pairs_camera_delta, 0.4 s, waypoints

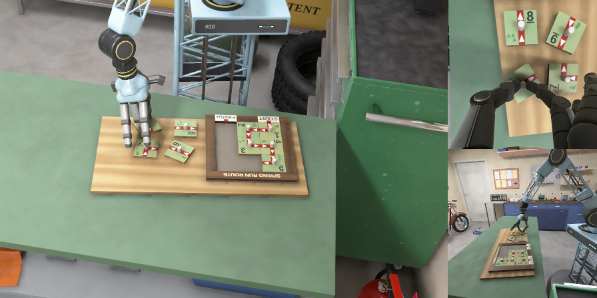R -244 -96 1803, 20 71 68, -10 70 -70, 9, tips 0 -16 176, 30 120 161, 0 16 177, -30 118 163. Base. Camera 1320, 7 -68 -73

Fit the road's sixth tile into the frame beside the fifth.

position x=+26 y=-14 z=-30 rotation rx=-0.8 ry=+5.0 rz=+6.2 grip=-9 thumb thumb_x=+0 thumb_y=+2 thumb_z=-1 index index_x=+0 index_y=-9 index_z=+7 middle middle_x=+0 middle_y=-3 middle_z=-1 ring ring_x=+0 ring_y=-3 ring_z=+2 | base forward=+0 left=+0 turn_left=+0.0
